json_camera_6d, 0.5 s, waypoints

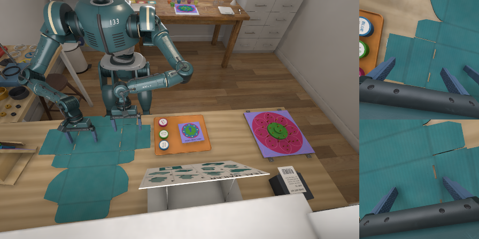R -494 106 825, -2 84 54, -99 4 -11, 110. L -262 45 814, -3 84 54, -99 4 -12, 110. Base. Camera 774, 6 -59 -80
{"right": {"position": [-0.494, 0.106, 0.825], "rotation": [0.109, 0.538, -0.836, -0.994, 0.039, -0.105], "gripper": 0.110}, "left": {"position": [-0.262, 0.045, 0.814], "rotation": [0.125, 0.542, -0.831, -0.992, 0.041, -0.122], "gripper": 0.110}, "base": [0.000, 0.000, 0.000]}

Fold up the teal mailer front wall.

{"right": {"position": [-0.504, 0.084, 0.825], "rotation": [0.109, 0.572, -0.813, -0.993, 0.032, -0.110], "gripper": 0.070}, "left": {"position": [-0.280, 0.057, 0.817], "rotation": [0.125, 0.542, -0.831, -0.992, 0.042, -0.122], "gripper": 0.110}, "base": [0.000, 0.000, 0.000]}
